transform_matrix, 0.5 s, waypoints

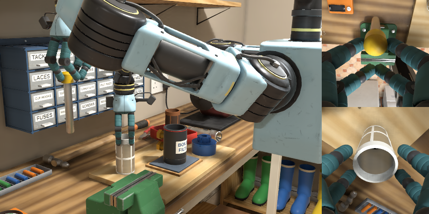R 521 69 130, 0 0 -100, -65 76 0, 53, tips 19 -35 131, 19 35 131, -19 35 131, -19 -35 131. L 467 304 349, 0 -1 -100, 5 -100 1, 22, tips 19 19 131, 19 -19 131, -19 -6 127, -19 6 127. Base. Camera -144 830 474, 56 -79 -24, -82 -58 1
right matrix: -0.756 -0.655 0.000 0.521 -0.655 0.756 -0.003 0.069 0.002 -0.002 -1.000 0.130; gripper: 0.053; thumb: 0.019 -0.035 0.131; index: 0.019 0.035 0.131; middle: -0.019 0.035 0.131; ring: -0.019 -0.035 0.131
left matrix: 0.999 0.051 0.001 0.467 0.051 -0.999 -0.006 0.304 0.000 0.006 -1.000 0.349; gripper: 0.022; thumb: 0.019 0.019 0.131; index: 0.019 -0.019 0.131; middle: -0.019 -0.006 0.127; ring: -0.019 0.006 0.127
base: 0.000 0.000 0.000

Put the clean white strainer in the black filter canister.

right matrix: -0.756 -0.655 0.002 0.521 -0.655 0.756 -0.003 0.069 0.001 -0.003 -1.000 0.128; gripper: 0.045; thumb: 0.019 -0.030 0.131; index: 0.019 0.030 0.131; middle: -0.019 0.030 0.131; ring: -0.019 -0.030 0.131
left matrix: 0.999 0.051 0.002 0.466 0.051 -0.999 -0.005 0.304 0.002 0.005 -1.000 0.350; gripper: 0.007; thumb: 0.019 0.006 0.126; index: 0.020 0.001 0.123; middle: -0.019 0.000 0.124; ring: -0.019 0.000 0.124
